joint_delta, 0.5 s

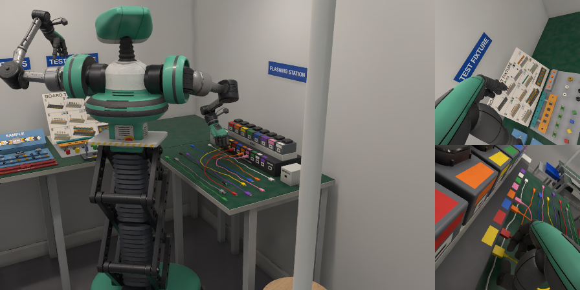R joints 72 40 -101 70 -104 100 -1, 442 -345 33, 5 -9 -99, -80 -60 1, 7, tips 17 31 106, 18 63 108, 6 43 74, -10 41 66, -21 39 60. L joints -5 86 53 104 90 -99 11, 371 467 510, 0 0 -100, -100 0 0, 96, tips 15 12 123, 21 -106 124, 4 -106 125, -13 -107 122, -28 -104 102. Torso joints 343. Base. Camera -1636 -569 763, 94 12 -32, 12 -99 0

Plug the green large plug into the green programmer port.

R515618506686513527550499t500500500i500499500m500500500r500500500l501500499 L500500500501500499501500 B500500500
